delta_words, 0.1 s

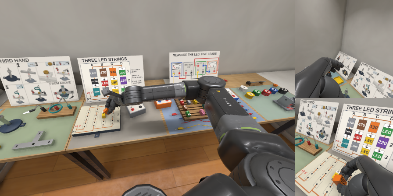R -194 446 372, -50 84 -20, -37 0 93, 12, tips 16 33 124, 23 61 125, 6 60 126, -10 42 57, -21 40 52. L -509 119 129, -13 60 79, 93 35 -11, 96, tips 15 12 123, 21 -106 124, 4 -106 125, -13 -107 122, -28 -104 102. Base. Head -25 40. Camera 559, 2 69 73, 100 -3 0

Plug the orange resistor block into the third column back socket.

R left 8 away 11 tipaway 3 ccw 10 tipright 7 close 12t501523492i498489496m499487494r499501499l500500500 L right 0 B500500500 E501500
